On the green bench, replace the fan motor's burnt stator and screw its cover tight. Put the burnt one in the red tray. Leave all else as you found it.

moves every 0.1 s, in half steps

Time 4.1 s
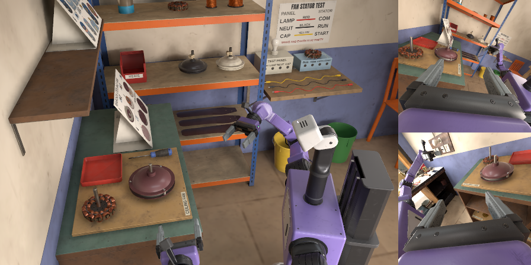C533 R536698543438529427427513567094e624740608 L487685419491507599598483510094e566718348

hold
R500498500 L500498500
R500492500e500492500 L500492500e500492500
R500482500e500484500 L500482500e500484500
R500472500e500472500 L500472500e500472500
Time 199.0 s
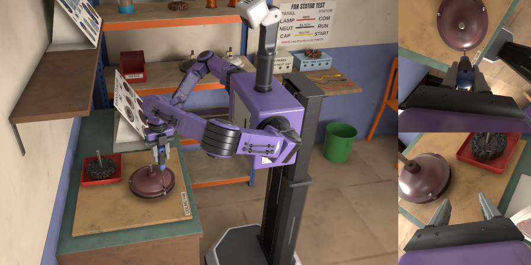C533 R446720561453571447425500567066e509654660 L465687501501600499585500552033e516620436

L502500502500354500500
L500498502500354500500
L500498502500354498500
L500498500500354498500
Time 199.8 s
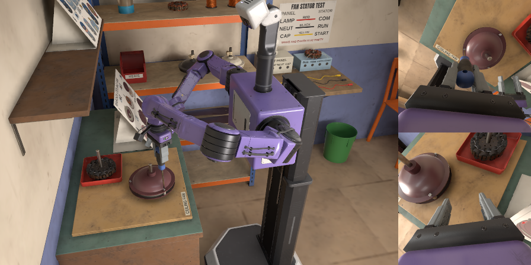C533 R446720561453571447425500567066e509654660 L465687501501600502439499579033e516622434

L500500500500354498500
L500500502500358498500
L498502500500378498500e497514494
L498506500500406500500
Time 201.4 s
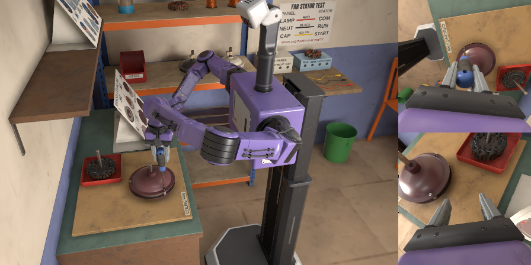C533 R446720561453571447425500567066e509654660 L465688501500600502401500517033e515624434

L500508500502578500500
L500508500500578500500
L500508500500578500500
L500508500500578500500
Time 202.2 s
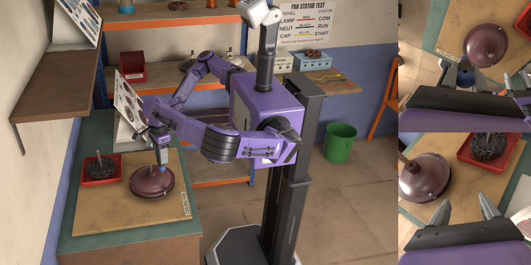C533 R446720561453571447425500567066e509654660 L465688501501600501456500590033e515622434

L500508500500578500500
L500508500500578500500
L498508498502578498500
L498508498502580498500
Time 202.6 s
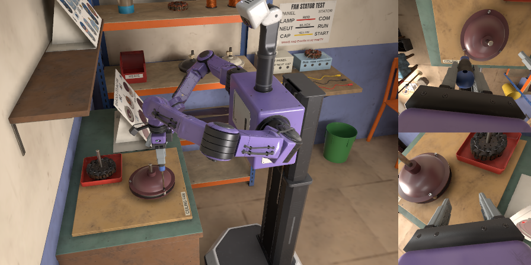C533 R446720561453571447425500567066e509654660 L466688501501600500501500600033e515622435

L498508498502580500500
L500508500502580500500
L500508500500578500500
L500508500500580500500
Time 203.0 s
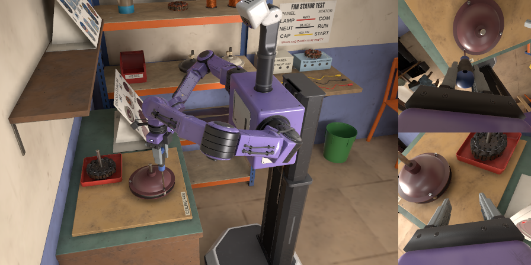C533 R446720561453571447425500567066e509654660 L465688501501600499546500589033e515621435

L500508500500580500500
L500508500502580500500
L500508498502580500500
L500508498500578500500
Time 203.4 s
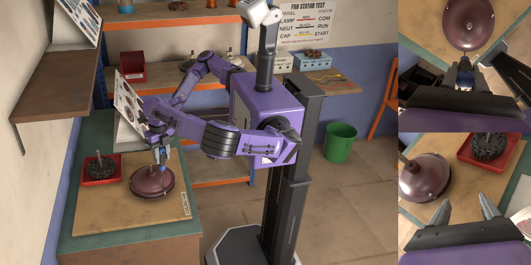C533 R446720561453571447425500567066e509654660 L465688501501600499581500559033e516620436

L498508500500564500500
L498508500500548500500
L498508500500536498500
L500500500500490500500
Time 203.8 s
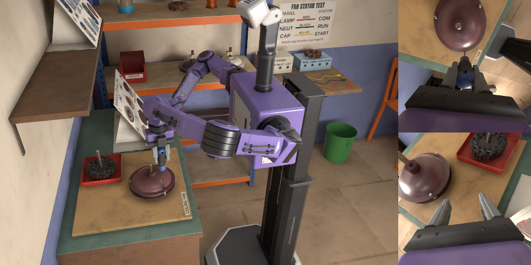C533 R446720561453571447425500567066e509654660 L465688501500600499595500532033e516620436

hold
hold
hold
hold
L500494498
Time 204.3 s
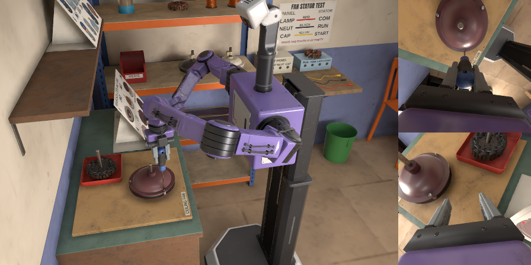C533 R446720561453571447425500567066e509654660 L465688501500600499592500540033e516620436

L498486496500492500500
L495480492500452500500
L491478483500406500500
L478484476500374498500
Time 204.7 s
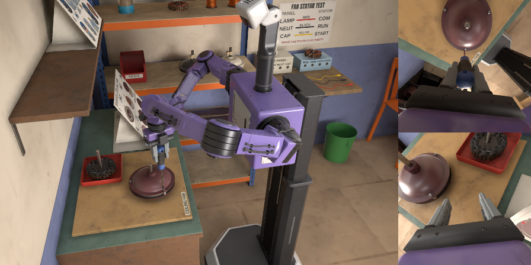C533 R446720561453571447425500567066e509654660 L464685500501600499579500562033e516619435

L464488469500362498500
L442494469498360498500
L426496474498360500500
L413496489498362500500
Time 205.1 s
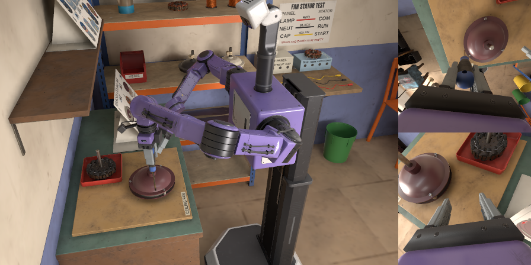C533 R446720561453571447425500567066e509654660 L456684494502600500505500600033e515620437

L405496502498362502500
L404498522498362502500
L409498539498362502500
L421500556500362502500
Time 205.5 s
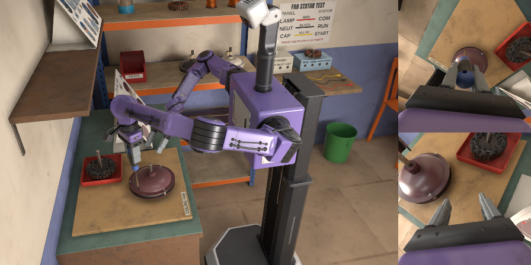C533 R446720561453571447425500567066e509654660 L439683497502600501428501569033e507624448

L436500565500362502500
L454502567500362502500
L471504562498362502500
L486508549500360502500
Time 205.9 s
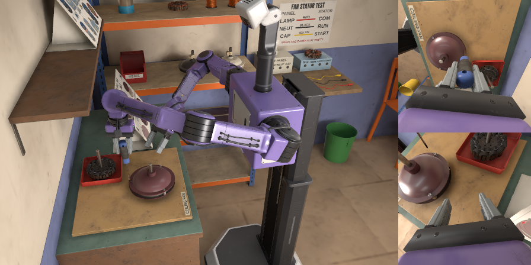C533 R446720561453571447425500567066e509654660 L430684508500600502400500491033e501627462

L495510536500368500500
L499508518500408500500
L500504506500454500500
hold
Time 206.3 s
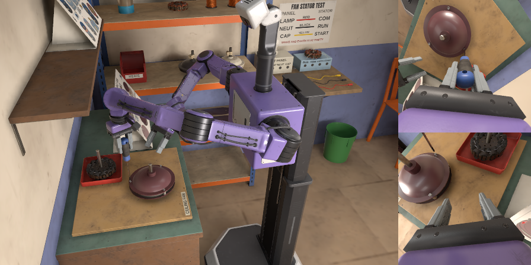C533 R446720561453571447425500567066e509654660 L429685513499600501424500435033e500629466

hold
hold
L502502502
L502504504500502500500
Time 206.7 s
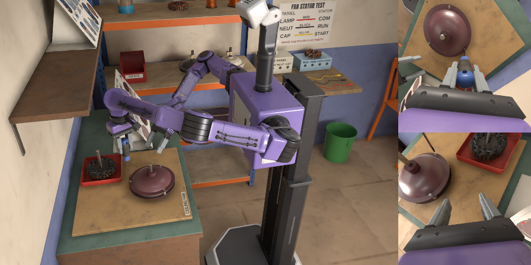C533 R446720561453571447425500567066e509654660 L429685513499600501425500434033e500629466

L502508502
L502510502
L502512500
L500510500500508500500
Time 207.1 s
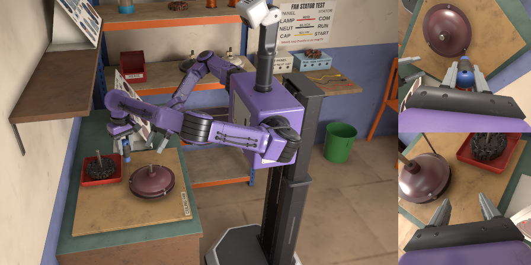C533 R446720561453571447425500567066e509654660 L429687513499600501424499435033e500630466

L500508500502548500500
L500504500502592500500
L502504500502626500500
L502504502500638500500
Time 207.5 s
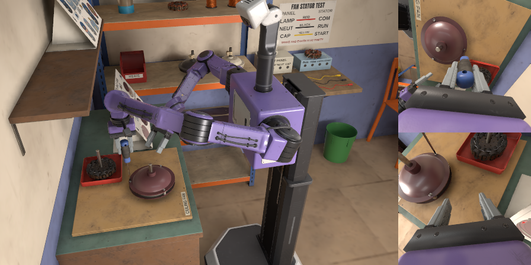C533 R446720561453571447425500567066e509654660 L429687513499600502401499484033e499630465

L502504502500640500500
L502504500500640500500
L500504500502640500500
L500504500502640498500
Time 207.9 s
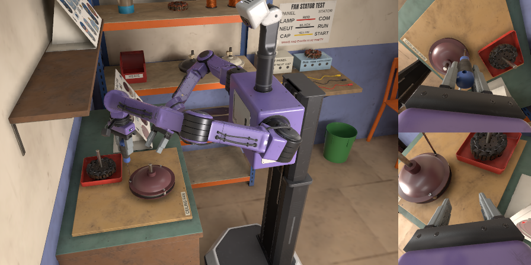C533 R446720561453571447425500567066e509654660 L430687513500600501417500556033e499630466

L500504500502640500500
L502504500502640500500
L502504500502640500500
L500504500502640500500
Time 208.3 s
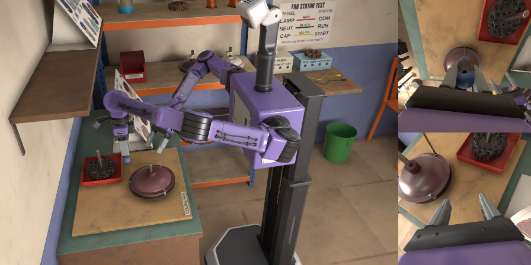C533 R446720561453571447425500567066e509654660 L430687513501600500488500599033e499630467

L500504500502640500500
L500504500502640500500
L500504500502640500500
L500504500502640500500
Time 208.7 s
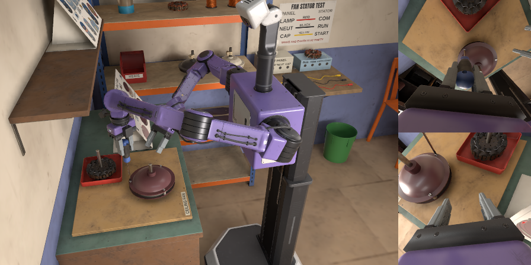C533 R446720561453571447425500567066e509654660 L430687513501600499574500567033e499629468

L498504500502640500500
L498504500502640500500
L498504500502642498500
L498504502502642500500
